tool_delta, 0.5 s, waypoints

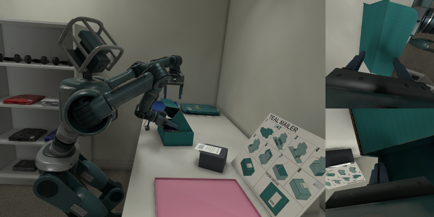R 97 385 1120, 91 39 14, -14 -3 99, 2. L 75 251 1249, 0 100 0, -98 0 -18, 80. Base. Camera 502, 2 25 97, 100 -7 0

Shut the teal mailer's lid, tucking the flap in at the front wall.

R502500500500502500498 L494495521500500501493 B500500500
